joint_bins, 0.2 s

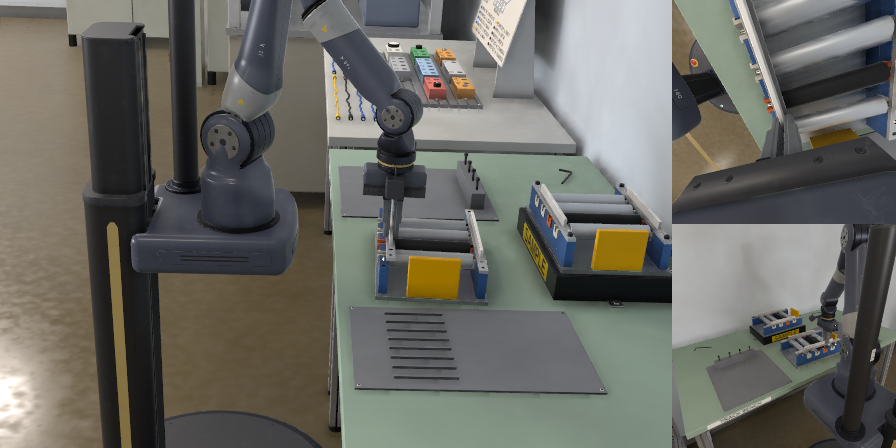R joints 23 21 115 0 44 -109, 349 -123 89, 0 0 -100, 100 -7 0, 5. Torso joints 523. Base. Camera 184 -1636 756, 4 92 -40, 100 -3 4

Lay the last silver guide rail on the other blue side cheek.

129 128 131 128 125 127 0 128 128 128 128
